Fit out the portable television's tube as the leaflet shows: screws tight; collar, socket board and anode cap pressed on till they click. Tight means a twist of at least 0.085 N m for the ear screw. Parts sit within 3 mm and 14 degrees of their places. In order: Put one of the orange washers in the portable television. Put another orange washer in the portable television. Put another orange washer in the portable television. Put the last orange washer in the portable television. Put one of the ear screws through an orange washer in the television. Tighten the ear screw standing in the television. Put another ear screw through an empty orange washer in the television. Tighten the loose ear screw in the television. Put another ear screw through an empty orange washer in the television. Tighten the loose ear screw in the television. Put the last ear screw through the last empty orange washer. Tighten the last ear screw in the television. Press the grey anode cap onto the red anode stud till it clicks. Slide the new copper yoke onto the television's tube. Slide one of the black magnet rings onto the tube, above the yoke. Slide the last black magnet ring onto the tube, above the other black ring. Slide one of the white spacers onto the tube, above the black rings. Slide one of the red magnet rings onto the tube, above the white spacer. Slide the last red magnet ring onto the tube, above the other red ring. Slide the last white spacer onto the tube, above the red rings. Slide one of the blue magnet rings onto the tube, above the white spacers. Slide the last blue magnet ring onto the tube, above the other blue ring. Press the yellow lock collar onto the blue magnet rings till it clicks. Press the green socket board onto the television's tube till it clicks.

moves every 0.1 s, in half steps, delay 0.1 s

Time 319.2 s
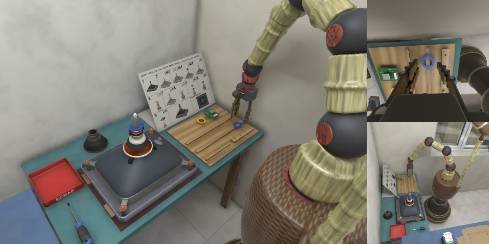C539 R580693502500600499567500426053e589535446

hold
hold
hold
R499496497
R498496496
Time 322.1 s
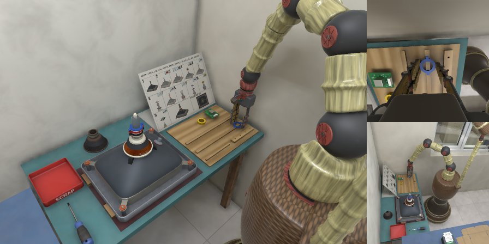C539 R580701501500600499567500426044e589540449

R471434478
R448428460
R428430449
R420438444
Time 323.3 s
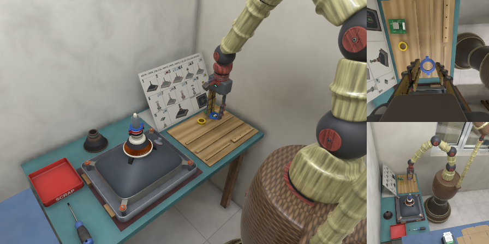C539 R537664473501600501567500426044e571512416

R417442441
R417442441
R417440441
R417440441
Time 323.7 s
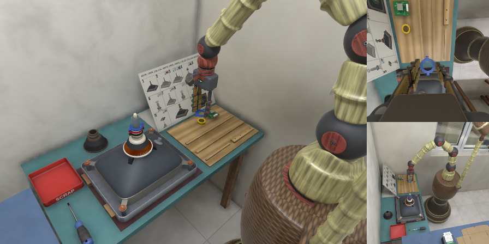C539 R522654462501600501567500426044e567506405

R415440443
R418442442
R418442442
R417442444
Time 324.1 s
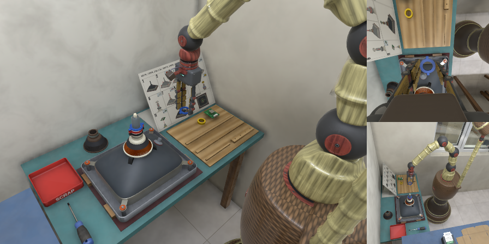C539 R505642451501600501567500426044e564503397

R417440444
R418442442
R418442442
R418444442
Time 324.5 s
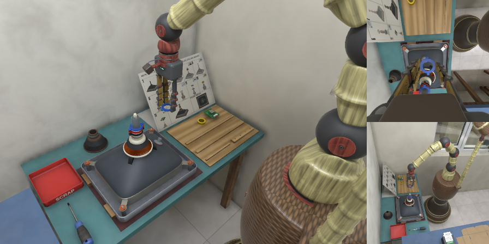C539 R488631439501600501567500426044e560501390

R415448443
R417456444
R430482450
R446504461
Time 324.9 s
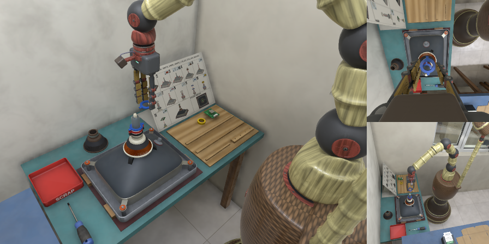C539 R470622428501600501567500426044e553502387

R471522478
R490522493
R504514501
R506502502
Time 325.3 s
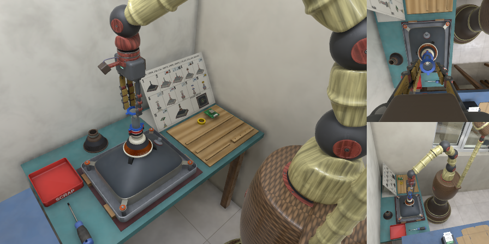C539 R464626424501600500567500426044e549505387

hold
hold
hold
hold
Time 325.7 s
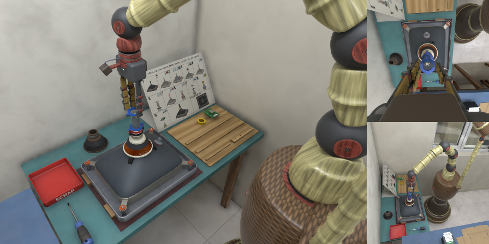C539 R464626424500600500567500426044e549505387

hold
R506496502
hold
hold
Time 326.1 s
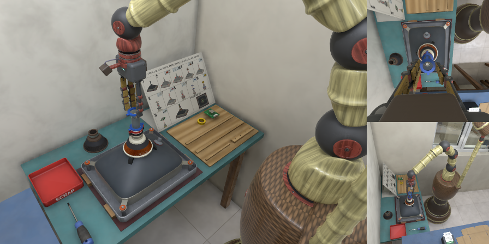C539 R465626424500600500567500426044e549505387

hold
R503514502
R503530502
R504544501
R503546499
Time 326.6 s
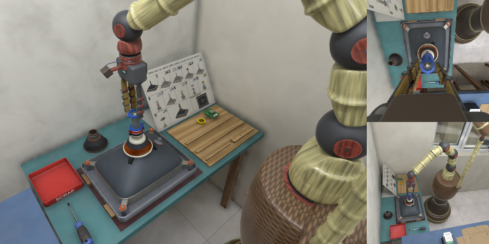C539 R465632424500600500567500426044e547507388

R503546499
R503540499
R503528499
R504520501499500502510
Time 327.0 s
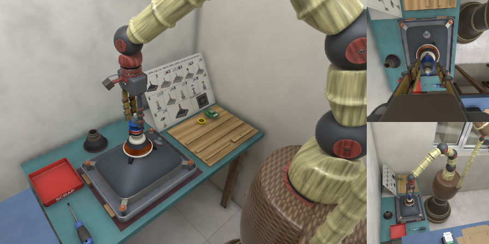C539 R465640424501600500567500426044e544510389

R504508501499500502509
R504502501
hold
hold
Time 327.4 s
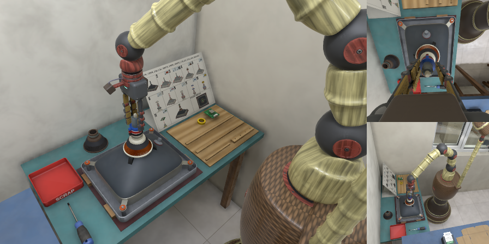C539 R465642424500600500567500426050e543511390

hold
hold
hold
R515488513
R534482528
